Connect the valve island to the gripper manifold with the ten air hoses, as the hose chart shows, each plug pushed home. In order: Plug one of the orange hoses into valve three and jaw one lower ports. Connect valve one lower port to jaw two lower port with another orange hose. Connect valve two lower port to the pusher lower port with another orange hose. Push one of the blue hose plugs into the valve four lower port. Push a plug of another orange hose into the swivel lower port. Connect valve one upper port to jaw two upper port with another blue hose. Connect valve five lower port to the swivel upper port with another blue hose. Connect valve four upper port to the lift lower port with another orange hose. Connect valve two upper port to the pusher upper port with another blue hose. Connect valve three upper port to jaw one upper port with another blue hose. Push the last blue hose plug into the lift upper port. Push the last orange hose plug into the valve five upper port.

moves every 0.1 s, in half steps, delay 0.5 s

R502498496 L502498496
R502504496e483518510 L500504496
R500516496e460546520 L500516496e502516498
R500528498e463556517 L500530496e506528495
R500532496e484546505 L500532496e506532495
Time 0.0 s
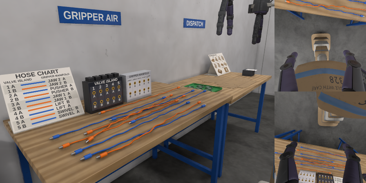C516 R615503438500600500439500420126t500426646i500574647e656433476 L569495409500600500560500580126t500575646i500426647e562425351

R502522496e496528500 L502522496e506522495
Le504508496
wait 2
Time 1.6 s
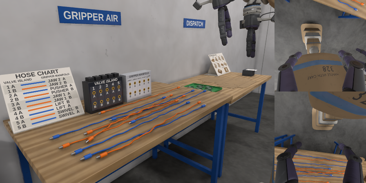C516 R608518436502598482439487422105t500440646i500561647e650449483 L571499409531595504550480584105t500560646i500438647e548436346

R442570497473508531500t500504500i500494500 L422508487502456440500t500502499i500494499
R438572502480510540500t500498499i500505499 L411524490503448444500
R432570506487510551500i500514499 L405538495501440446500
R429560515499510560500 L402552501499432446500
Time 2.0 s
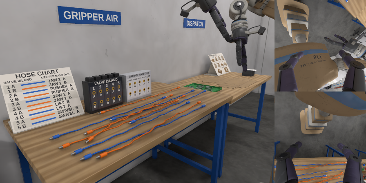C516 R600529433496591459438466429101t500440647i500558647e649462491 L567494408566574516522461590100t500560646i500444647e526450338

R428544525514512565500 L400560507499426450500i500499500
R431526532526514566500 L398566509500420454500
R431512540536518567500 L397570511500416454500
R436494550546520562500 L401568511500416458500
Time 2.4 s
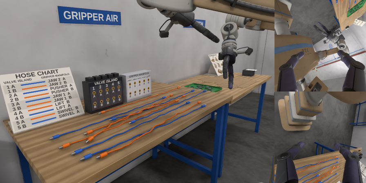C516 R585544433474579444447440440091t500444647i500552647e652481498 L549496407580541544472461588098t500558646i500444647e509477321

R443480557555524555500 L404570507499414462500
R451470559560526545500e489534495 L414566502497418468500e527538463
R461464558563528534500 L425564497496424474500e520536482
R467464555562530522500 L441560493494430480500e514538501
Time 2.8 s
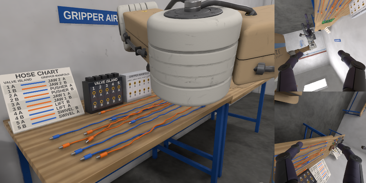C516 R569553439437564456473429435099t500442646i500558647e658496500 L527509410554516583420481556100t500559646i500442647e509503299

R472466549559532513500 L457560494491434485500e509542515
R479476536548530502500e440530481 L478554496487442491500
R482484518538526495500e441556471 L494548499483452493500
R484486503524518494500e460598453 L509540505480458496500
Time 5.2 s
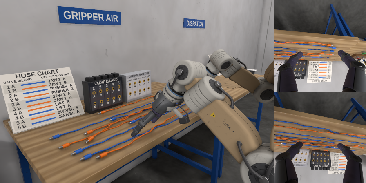C516 R552569459452580537440500420100t500442646i500558647e636558448 L501569391452580537440500420100t500559646i500442647e559563325

L504492500
hold
R502496500
hold
hold
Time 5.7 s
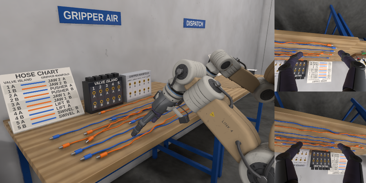C516 R552569459452580537440500420100t500442646i500558647e636558448 L501569391452580536440500420100t500559646i500442647e559563325

B502499499
B506497498
B512494497
B518492495
B523489493
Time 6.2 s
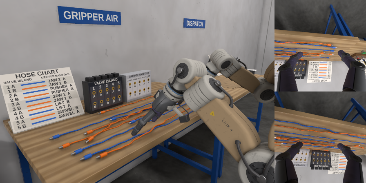C516 R552568459452580537440500420100t500442646i500558647e636558448 L501568391452580536440500420100t500559646i500442647e559563325

R502498500 B528486491
B532484489
B536482488
B540481488
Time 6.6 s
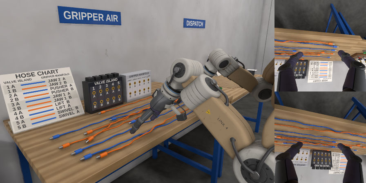C516 R551568463452579537439500421100t500442646i500558647e635557450 L499568395452580537439500421100t500559646i500442647e557563328

B543479487
B546478486
B548477485
B547477485
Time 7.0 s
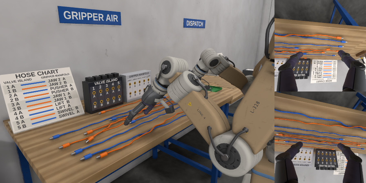C516 R548568478453579538437500423100t500442646i500558647e631557462 L494568412453580538437500422100t500559646i500442647e550563342

B548476485
B547477485
B545478486
B544478486
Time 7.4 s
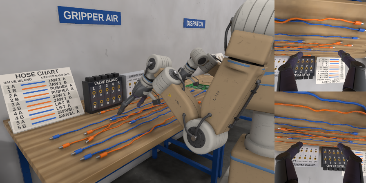C516 R543568499455580540434500425100t500442646i500558647e626557479 L486568436455580540434500425100t500559646i500442647e540563362

B540480487
B537482488
B533484490
B528487492
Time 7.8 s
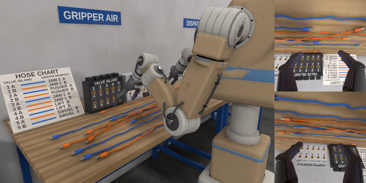C516 R539568523456580542430500428100t500442646i500558647e621558499 L480568462456580542431500428100t500559646i500442647e530563386

B524489493
B518491494
B512494496
B507497498
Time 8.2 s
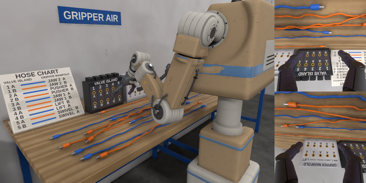C516 R537568543458580544428500431100t500442646i500558647e618558517 L475568484458580543428500431100t500559646i500442647e522563407

hold
hold
hold
hold
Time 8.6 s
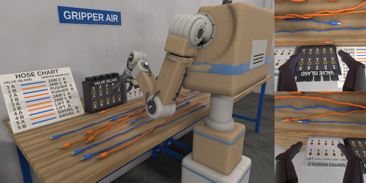C516 R535568554459580545426500432100t500442646i500558647e616558527 L473568496459580544427500432100t500559646i500442647e518563420

R502498504t500502500i500499500 L500498502t500498500i500501500
R512500517t500514500i500489500 L494502505t500487500i500512500
R523504532t500513500 L485508507
R535508551498508500500i500489500 L477512510500498500500i500512500
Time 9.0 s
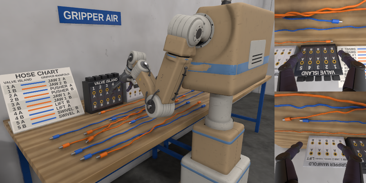C516 R535568555459579545426500432100t500442646i500558647e615558529 L473568497459580544427500432100t500559646i500442647e517563422

R544510566494516499500i500489500 L473516515500494498500t500496500i500512500
R549512580490526499500t500502500i500488500 L471516515498484496500t500497500i500512500
R556514589486534497500t500504500i500488500 L471514515495474492500t500496500i500512500
R559514595484542495500t500507500i500488500 L475512514495470490500t500493500i500512500
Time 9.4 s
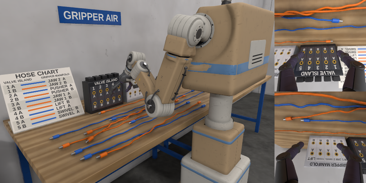C516 R536568557459580545426500432087t500449646i500553647e616558529 L471569498459580544427500432088t500552646i500448647e517563422

R557514593484546495500t500510500i500488500 L479510512495470490500t500490500i500512500
R557512593482550496500t500512500i500488500 L481508510495468490500t500488500i500512500
R556512589482550496500t500512500i500489500 L481508510497468490500t500488500i500507500
R554512589482548496500t500512500i500494500 L481508510497470490500t500488500i500505500
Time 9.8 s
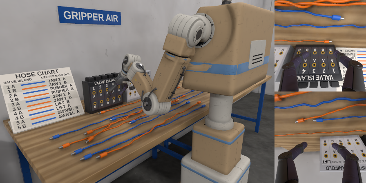C516 R546572573466583545418497443068t500455646i500540647e619559528 L465573501457581540432501426067t500545646i500462647e514561424

R554512589482548496500t500503500 L481508510495470490500i500501500
R556510589484548497500t500509497i500485495 L483508510495470490500t500493498i500515496
R559512593484548497500t500505500i500498500 L481508510497468490500t500496500i500503500
R557512595484544497500t500511497i500486495 L477510512497470490500t500490497i500514495
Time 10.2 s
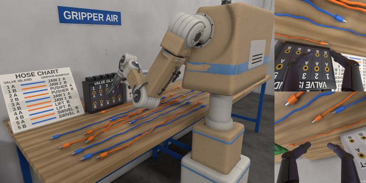C516 R558575593483590541403493475042t500467646i500526647e618556535 L460576504456586526452502412041t500533646i500475647e505556429

R555512591486538497500t500501501i500506502 L473512513495470490500t500480493i500525488
R549508578490528497500t500499501 L475512512497478492500t500501501i500495501
R542506562494520499500 L477512510499486494500
R532502545 L481510508500494498500
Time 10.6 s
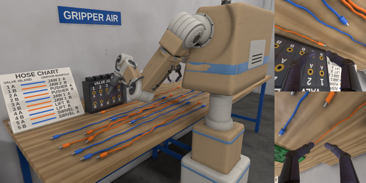C516 R570579612499595531401495511022t500477645i500516645e616548546 L456578506458590513473502404023t500522645i500483645e500551436

R523500532502504500500i500501500 L484506505
R513498515 L492502501i500497501
hold
hold
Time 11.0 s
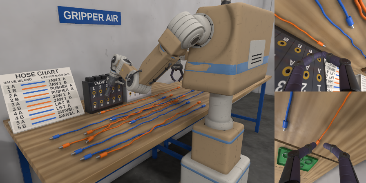C516 R581583631507598519406500535021t500481646i500518646e614532560 L450582509462593503492500400004t500513643i500493642e498544445

hold
hold
L500498496
hold
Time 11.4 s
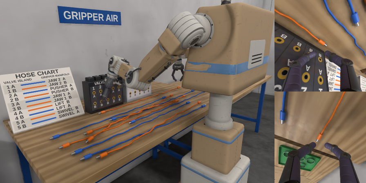C516 R585584637508598519408500539023t500480646i500520646e613521566 L447583511463593502494500400023t500520646i500480646e497541448

L497498494
L497498494
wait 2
L502498496
R501504492e496498504 L502506496e499504506
R501518492e499510506 L500520496e496518504
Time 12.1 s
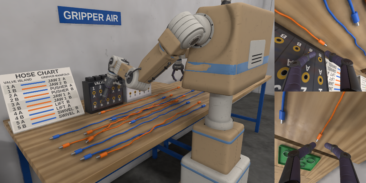C516 R585584638508598519408500539023t500480646i500520646e613521566 L447584510463593502493500400024t500520646i500480646e497541448

R503528494e499522506 L500530496e494528505
R504522496e499520506 L500526498e494524505
R501508494e498504504 L500510498e497510506
hold
R503494492
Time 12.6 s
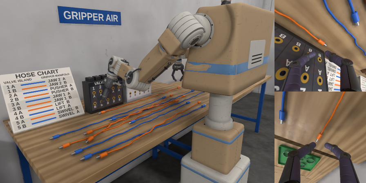C516 R585584637508598519408500539023t500480646i500520646e613521566 L447584510463593502493500400024t500520646i500480646e497542447

hold
hold
R497510488512498495500 L509514505500498500500i500501500
R490526481521498490500t500504499i500494498 L515528511
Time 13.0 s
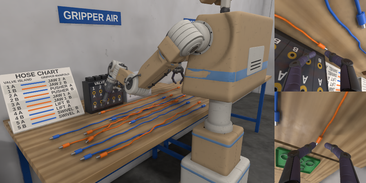C516 R585590638508598519408500539023t500480646i500520646e614526567 L447590510463593502493500400024t500520646i500480646e497548447

R490536479521498490500t500501500i500499500 L513534509t500499500
R493534485518498494500t500506498i500491497 L511534505
R497528488512498497500t500499500i500502501 L506528501
R499518494t500499501i500502501 L502520498
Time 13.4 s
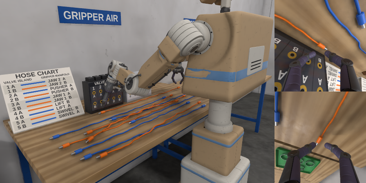C516 R585590637508598519408500539023t500480646i500520646e614526567 L447590510463593502493500400024t500520646i500480646e497547447

R502508496
L502502496
hold
Rt500499500 Lt500501500
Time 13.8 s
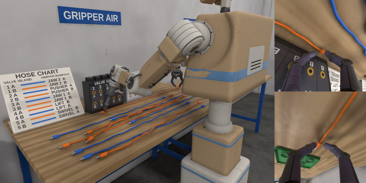C516 R583597635514593533407500537017t500482645i500516646e616538561 L449597513463593502494500400022t500520646i500481646e498548449

hold
Rt500498500 Li500499501
R501496494t500504500i500496500 L502500496t500496501i500504501
hold
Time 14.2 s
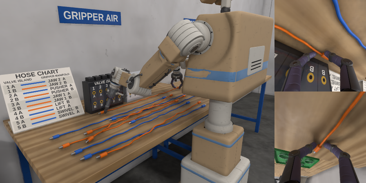C516 R583600635514593535407500537019t500482646i500518646e617539561 L449600513462593502494500400022t500520646i500481646e499548449

Ri500496500 Lt500495500i500505500
Rt500504500i500495500 Lt500494500i500506500
Rt500504500 L499502494t500493499i500506499
Rt500504500i500495500 Li500506500
Rt500505500i500495500 Lt500494499i500506499
Rt500499500i500495500 Lt500495500i500506500
Ri500494500 Lt500495500i500507499
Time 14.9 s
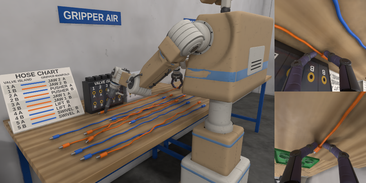C516 R583600635514593535407500537013t500485646i500515646e617539561 L449599513462593502494500400017t500517647i500483647e499548449

Rt500498500i500494500 Lt500495500
Ri500493499 Lt500493499i500508499
Ri500493499 Lt500493499i500503499
Ri500492499 Lt500496498i500504498
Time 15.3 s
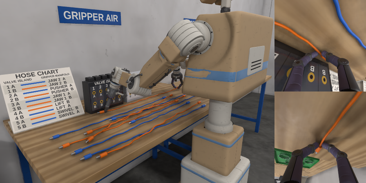C516 R583599635514593535407500537006t500489646i500511647e617539561 L449599513462593503494500400007t500511646i500487647e499548449

Rt500505499i500493497 Lt500492496i500512495
Rt500508497i500489495 Lt500488494i500520492
Rt500509497 Lt500484493i500525489
Ri500489495 Lt500485493
